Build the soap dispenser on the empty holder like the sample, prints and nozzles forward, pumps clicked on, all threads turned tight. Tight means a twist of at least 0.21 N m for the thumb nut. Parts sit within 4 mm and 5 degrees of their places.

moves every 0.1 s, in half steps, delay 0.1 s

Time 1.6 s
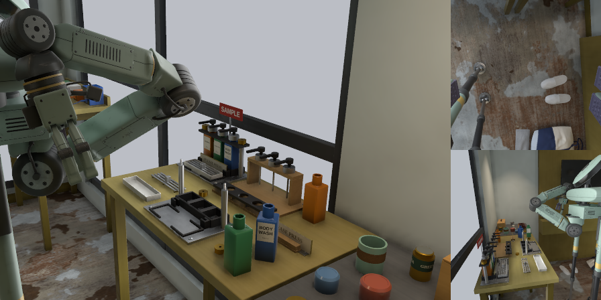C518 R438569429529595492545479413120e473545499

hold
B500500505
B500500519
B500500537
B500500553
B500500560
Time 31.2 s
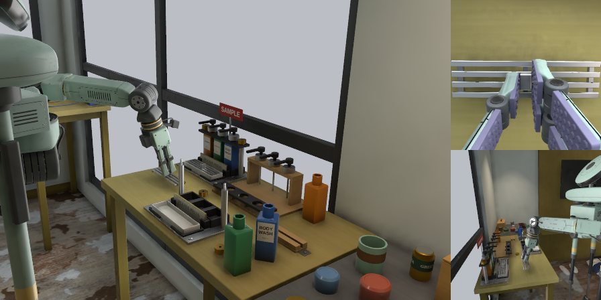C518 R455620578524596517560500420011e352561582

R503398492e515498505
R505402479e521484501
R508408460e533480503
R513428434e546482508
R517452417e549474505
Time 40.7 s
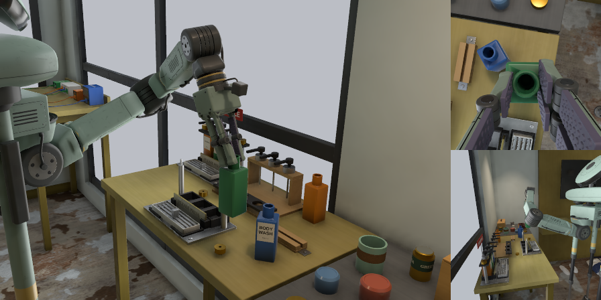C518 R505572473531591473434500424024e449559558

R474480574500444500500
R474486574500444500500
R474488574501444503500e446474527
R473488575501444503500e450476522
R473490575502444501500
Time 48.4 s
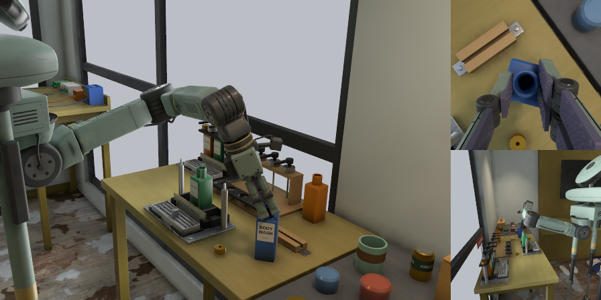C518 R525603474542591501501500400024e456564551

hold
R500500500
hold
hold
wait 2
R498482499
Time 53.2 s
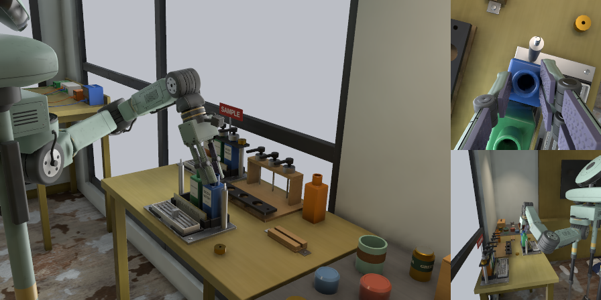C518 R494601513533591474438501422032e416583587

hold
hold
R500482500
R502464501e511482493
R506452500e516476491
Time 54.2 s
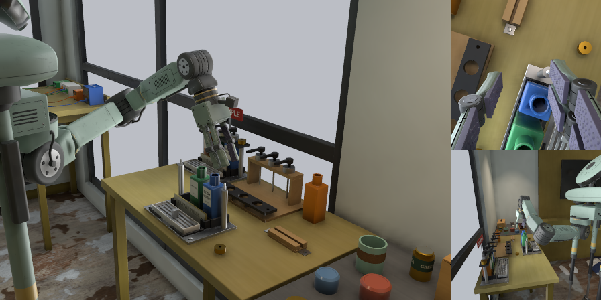C518 R505589513535591476443500418046e423575583

R609490492501480498500
R613490491501478498500
R612492491501478498500
R612492491501478498500
R612492491499478497500e565490432
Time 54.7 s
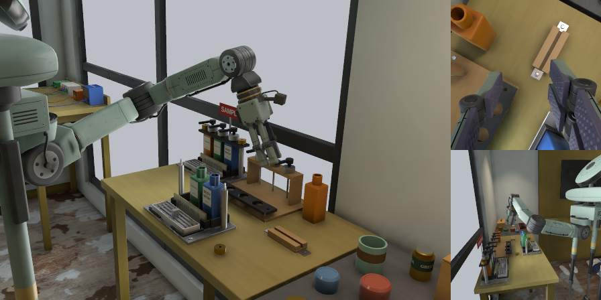C518 R534586511538591483459500409046e440567570

R611492493499478497500
R611496493501478498500
R609496492501480496500
R605502491501480496500
R592510492501482498500
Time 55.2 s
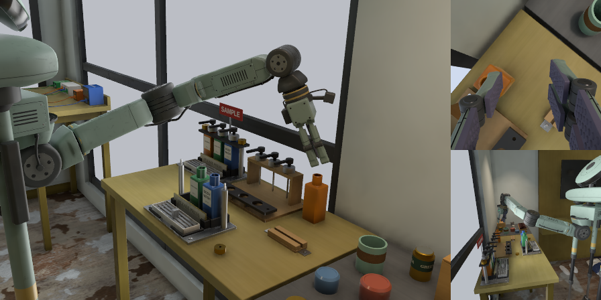C518 R562584509540591490476499403046e458563548

R565518496501486498500
R541520498
R519514500501496496500
R508508501
hold
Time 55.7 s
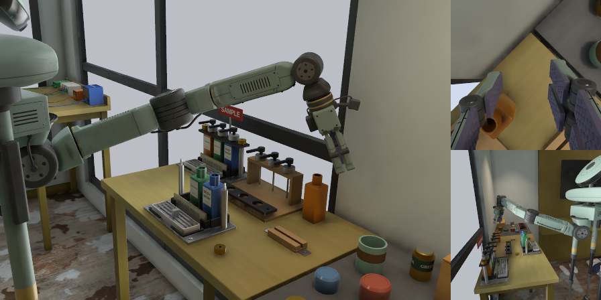C518 R574588508542591493485500401046e466563531

hold
R496500505500488500500
R492500510500474500500
R489500513500464500500
R486500514500458500500
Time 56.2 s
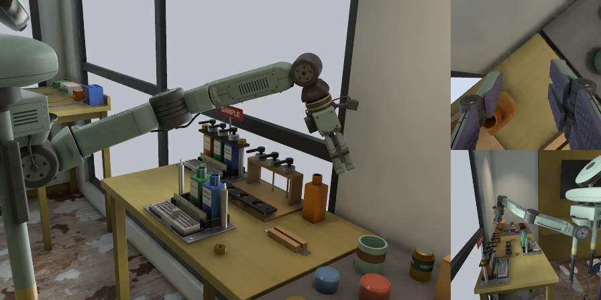C518 R574588509542591499497500400046e466563532

R483502519500444500500
R479502522500434500500
R478504526500426500500
R476506525500424500500
R476506525500424500500
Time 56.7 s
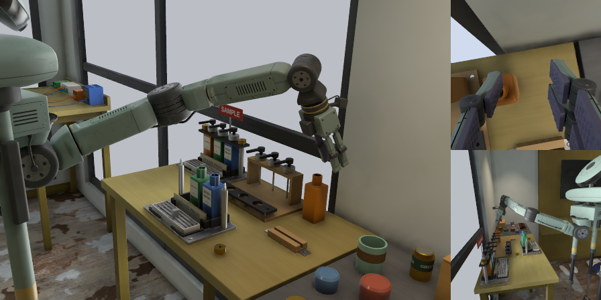C518 R569589515537590521550500413046e464560532

R476508525500426500500
R480512520502436501500
R483514517502448501500
R490516511500462500500
R493518508500476500500
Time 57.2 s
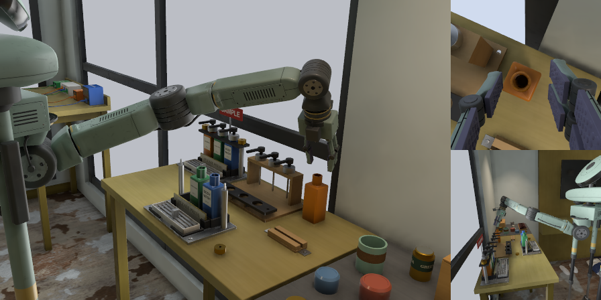C518 R563592521520590539589500454046e467560523

R494512504500488500500
hold
R500500500
hold
hold
hold
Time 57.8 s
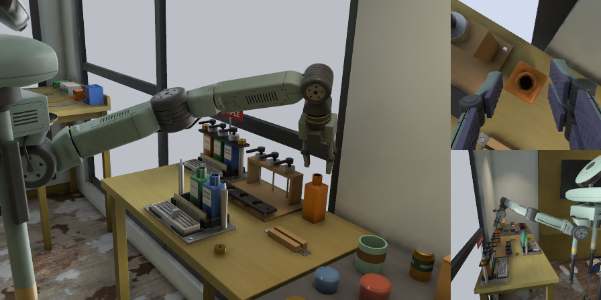C518 R563594521517590540592500462046e468561521

R500512500
R500524500499500502500
R500532500
R500532500
R500528500
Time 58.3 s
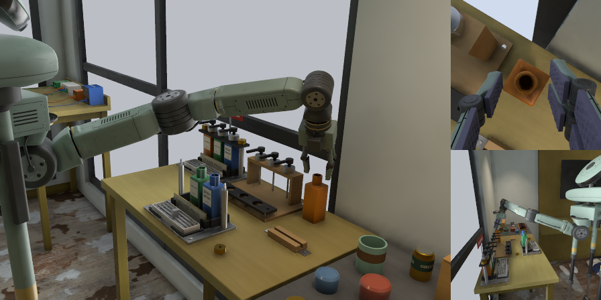C518 R563599521516590540592500462046e468563523

R500526500
hold
R500504500
hold
R500500500500502500472
hold
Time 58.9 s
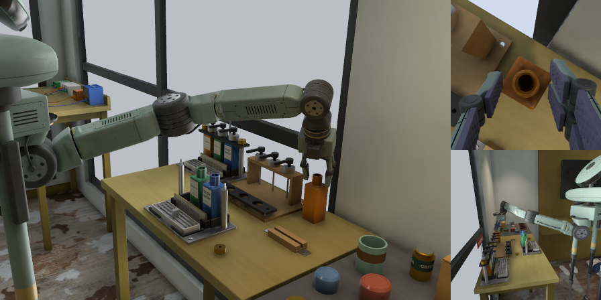C518 R563603521516590540592500462046e468565525

R500500500500500500500
hold
hold
hold
hold
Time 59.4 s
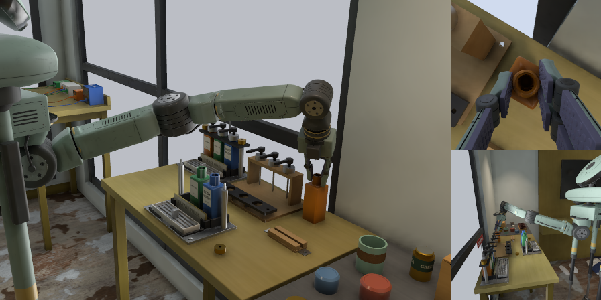C518 R563603521516590540592500461025e468565525

hold
R500500500500500500490
hold
hold
hold
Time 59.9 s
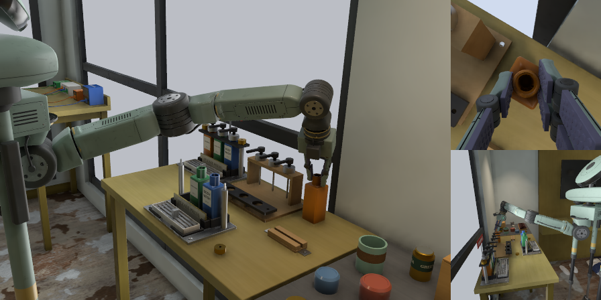C518 R563603521516590540592500461025e468565525

hold
hold
R495492502500506500500
R486484504500516500500
R472476507500530500500
R461474509500542500500e458486593
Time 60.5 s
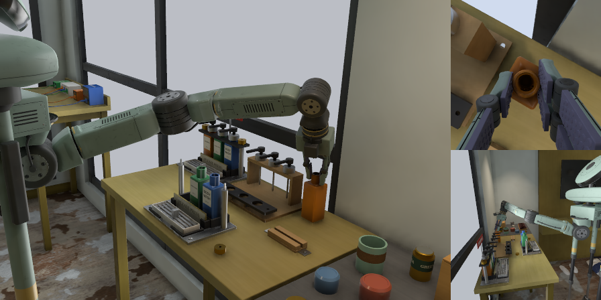C518 R561601521519590539590500456024e467564529

R452470510499552502500
R447468511499556502500
R447466511499558502500
R447468511499558502500
R447468511499558502500
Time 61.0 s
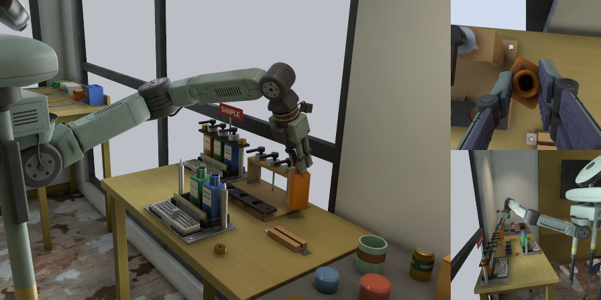C518 R549594524534590527562500422024e454560553

R447468511500558500500
R447468511500558500500
R447468511499558502500
R447468511499558502500
R447468511499558502500
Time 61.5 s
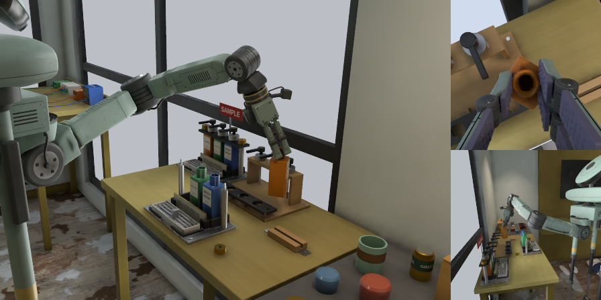C518 R536586526543590507515501401024e438561569

R447468511499558502500
R447468511499558502500e470528530
R447468513500558500500
R447470513500558500500
R447468511499558502500
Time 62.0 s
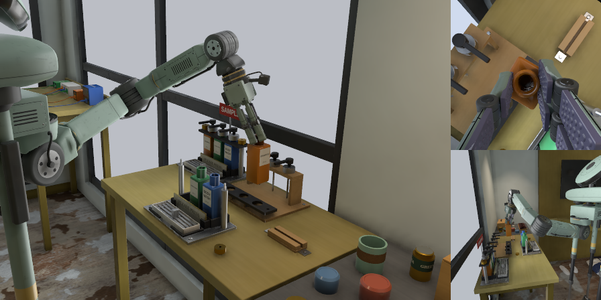C518 R520576530540590483459501409024e427567579

R445468510499558502500
R445468512499560502500e482496509
R445470512499558502500e472476507
R447468513499558502500e473468503
R447468511500558500500e477468500
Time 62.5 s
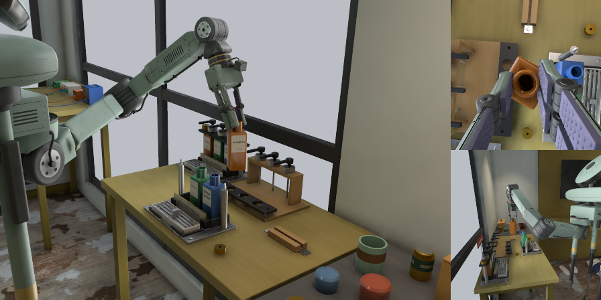C518 R507569532527590467422500438024e423566581

R447468511500558500500e484474498
R445470512500558500500e489474496
R445472512499558502500e489476494
R445480512499556502500e489476494
R445490512500556500500e488480498
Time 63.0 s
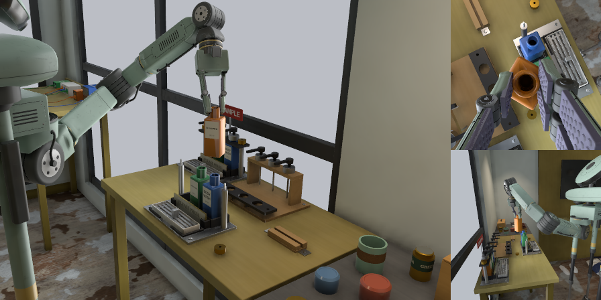C518 R493561535507590457401501486024e418559581

R447504513500556500500e477478500
R451526512502552501500e471480503
R458550511502546501500e469496510
R472578507499532502500e476524519
R483598505499518502500e473532522
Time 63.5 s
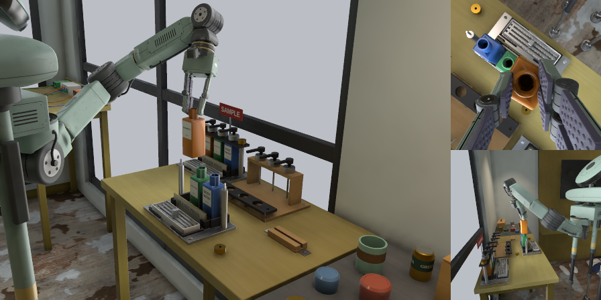C518 R479565538487591460405500533024e412555581

R495602502e470528519
R497592501e477528517
R500570500e486528514
R502548501
R500524500
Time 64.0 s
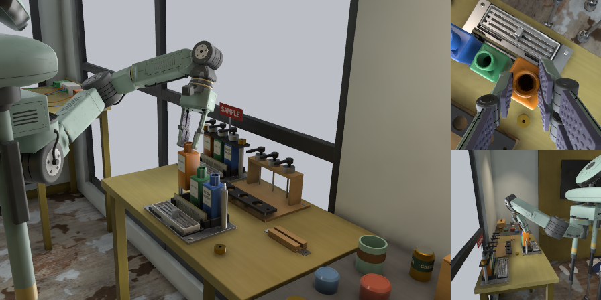C518 R477589538482590461408500540024e406563586

hold
hold
hold
R501508503
R501518503
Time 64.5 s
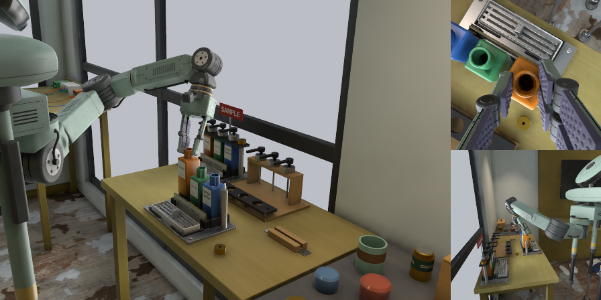C518 R477592538483590461408500540024e405565587

R501522503
R502522501
R500524500
R500522500
R500520500
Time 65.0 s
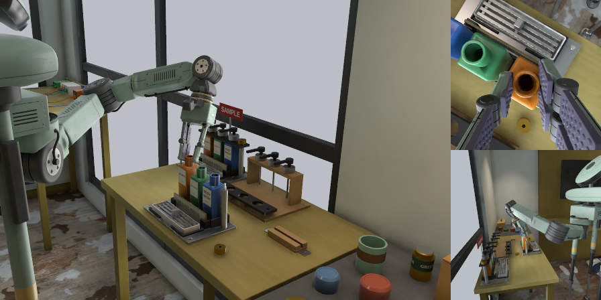C518 R477598539483590461408500540024e405568588

R500514500
R500508500
hold
hold
hold
R500500500500500500512
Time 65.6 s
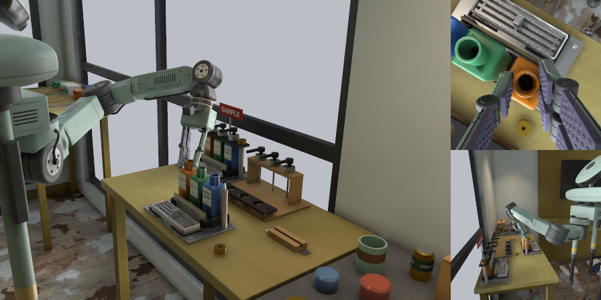C518 R477601539483590461408500540024e405570589

hold
hold
hold
hold
hold
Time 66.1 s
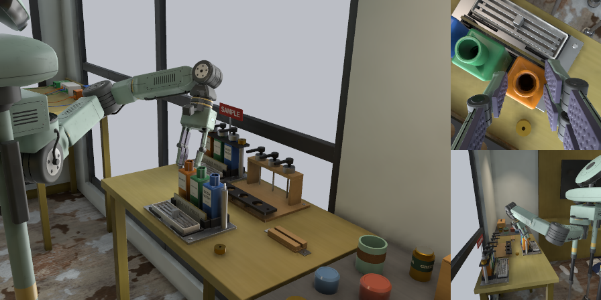C518 R477601539483590461408500540037e405570589

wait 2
R500482500
R500464500
R504456499500496500500
R512460502502490501518
R530474504504476501500
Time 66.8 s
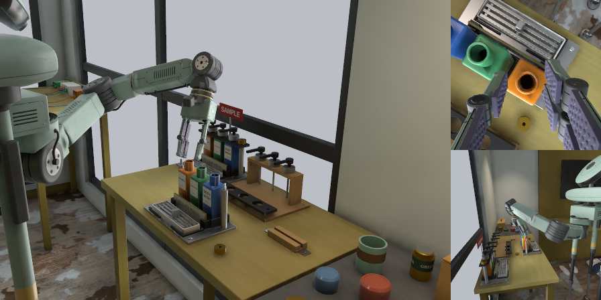C518 R478594539484590460408500538037e405567588

R549490507504460499500e506470489
R569508508506444500500
R585516511510432501500
R595528513511424500500
R595538514511424500500e527500490
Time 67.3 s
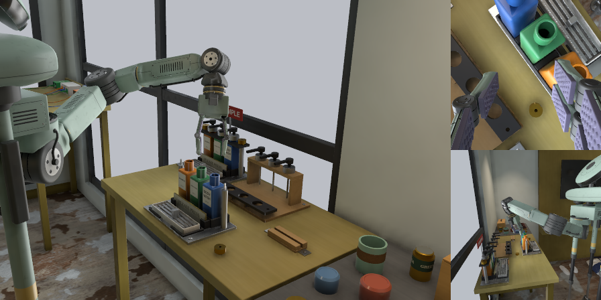C518 R497595541502593464401497486055e410558584

R588556514511428500500e530514494
R579574511509436499500
R554582509507454498500
R534582506505472498500
R516570503503486499500
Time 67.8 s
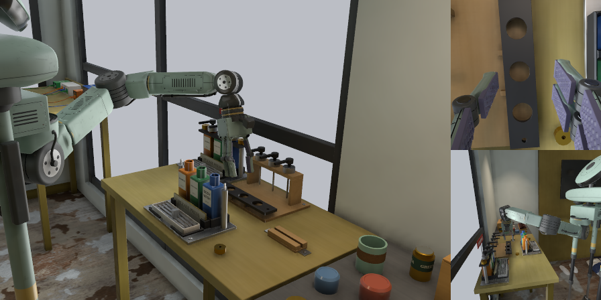C518 R513611544517595475418499443055e416561582

R506550500501494498500
R502524501
R500510500
R500500500500500500500
hold
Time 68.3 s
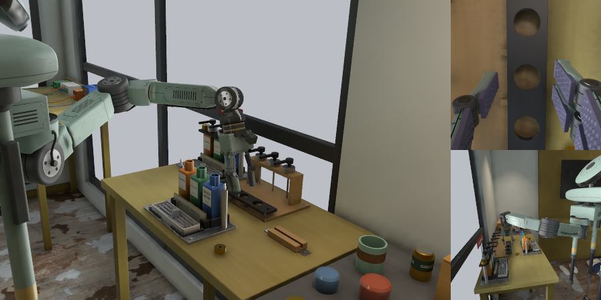C518 R515620544518595476420500440055e417565583

R500502500
R499514497
R499526497
R500532500
R500528500
R500518500
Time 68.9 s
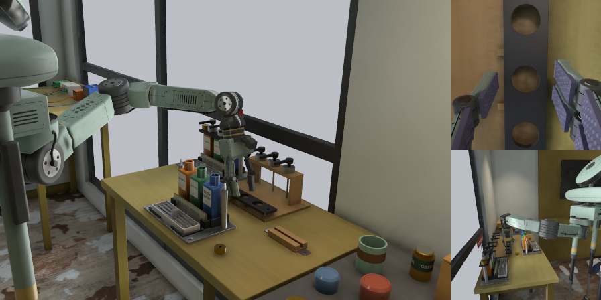C518 R515624544518595476420500440055e417567584

hold
hold
R500500500500500500484
hold
hold
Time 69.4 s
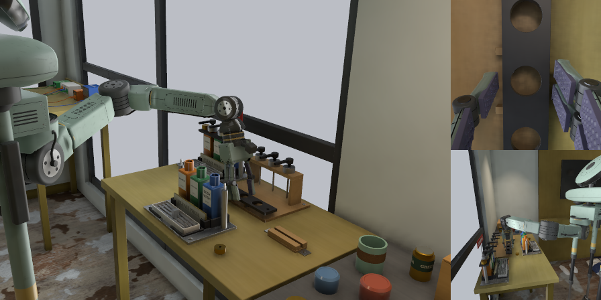C518 R515626544518595476420500440053e417568584

hold
hold
hold
hold
R500500500500500500490
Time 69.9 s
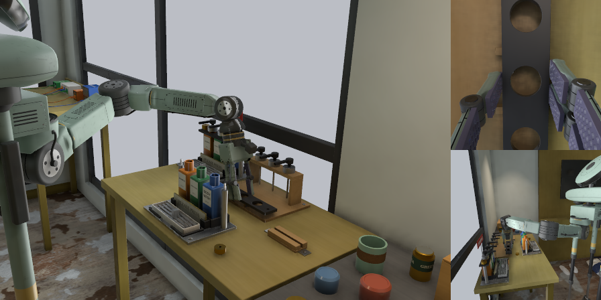C518 R515626544518595476420500440045e417568584

hold
hold
hold
hold
R500482500
R500462500
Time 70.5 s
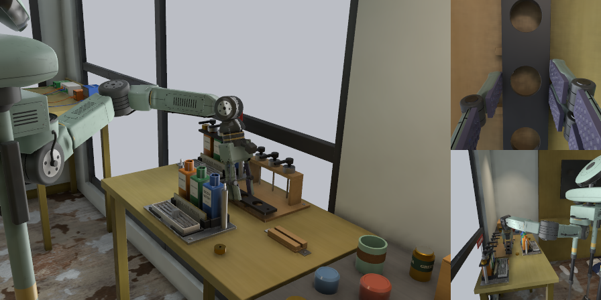C518 R515626544518595476420500440045e417568584

R498434499
R497416497
R488402492
R477400486e494474494
R458408475e480484502
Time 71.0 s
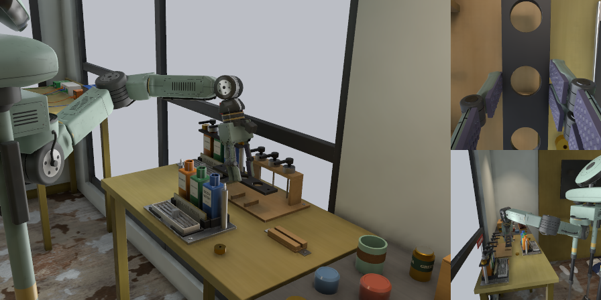C518 R514609543518595476420500440045e416560582

R441426464499502502500e475502510
R422450456e464500513
R414470450e453494513
R414486448
R425498454
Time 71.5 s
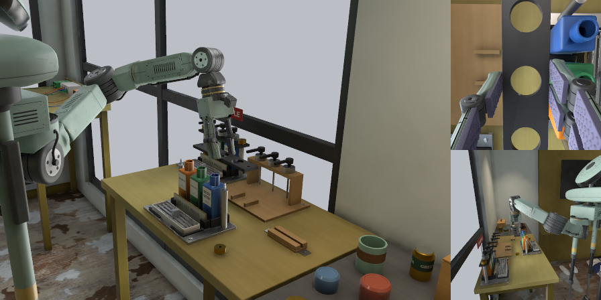C518 R497591534518595476420501440045e407558584

R448512467
R469520480
R486518491
hold
hold
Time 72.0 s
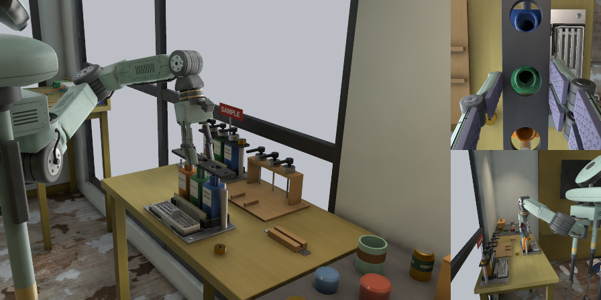C518 R485594526518595476420500440045e400558586

hold
R500508500
R499518502501502498500
R499524502
R500524500
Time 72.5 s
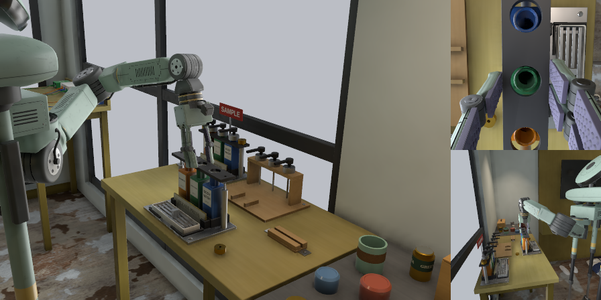C518 R485596526518595476419501441045e400559586

R500524500
R500524500
R500520500
R500516500
R500508500
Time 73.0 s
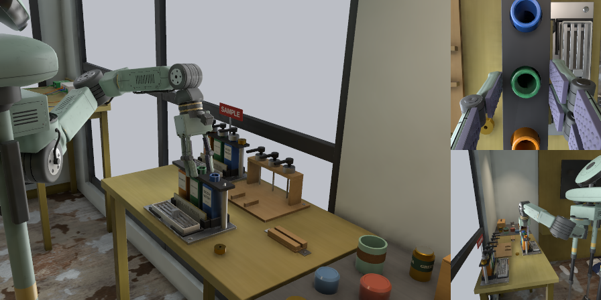C518 R485602526518595476419500441045e399562587

hold
hold
R500500500500500500512
hold
hold
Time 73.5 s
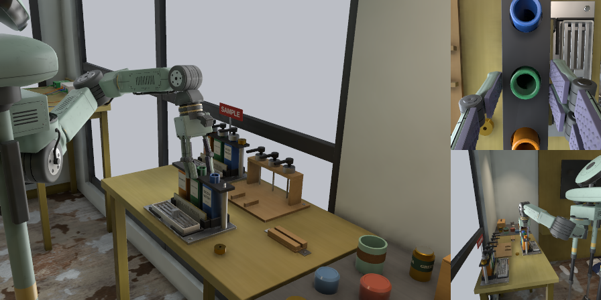C518 R485603526518595476419500441049e399562588

hold
hold
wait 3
R500484500
R499466502
R500448513503500503500
